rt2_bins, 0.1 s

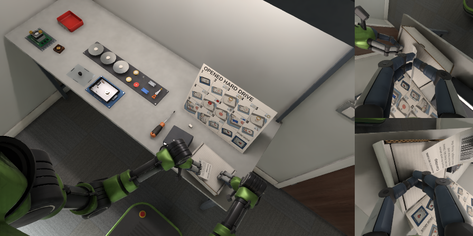R 525 -115 930, 4 66 -75, 4 75 66, 0, tips 0 0 141, 12 6 146, -12 6 146. L 460 -1 993, 26 -59 -76, -30 70 -65, 0, tips 0 5 143, 12 -5 146, -12 -6 146. Base. Camera 205 -35 2034, 35 23 -91, 62 -78 5

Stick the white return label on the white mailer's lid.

0 128 128 128 128 128 128 255 128 128 128 128 128 128 128 128 128 128 128 128 128 128 128 255 128 128 128 128 128 128 128 128 128 128 128 128
